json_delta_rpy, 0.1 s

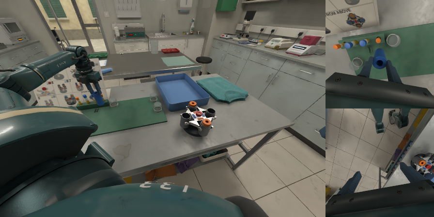R 370 -190 332, 0 0 -100, 0 100 0, 110. L 317 678 149, 0 1 -100, 47 -88 -1, 37. Base. Head 35 41. Camera 98 48 492, 62 43 -66, 57 -82 0

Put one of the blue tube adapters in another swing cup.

{"left": {"position": {"x": 8.3, "y": -18.3, "z": 12.4}, "grip": 0.25}}
